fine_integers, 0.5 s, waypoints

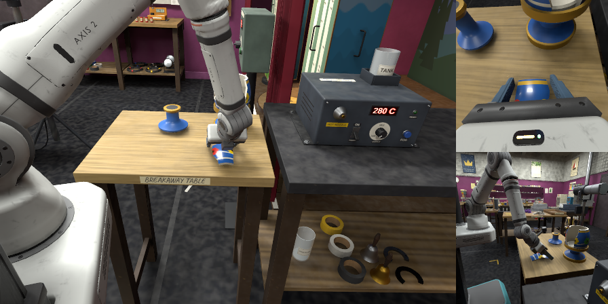R 403 -446 17, 70 -6 -71, -11 -99 -3, 75. Camera -360 -228 465, 82 -26 -52, -28 -96 4
40262,-44612,1717,28862,-1756,11886,7501

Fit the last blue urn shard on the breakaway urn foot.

40271,-44611,1768,28857,-1764,11882,7056
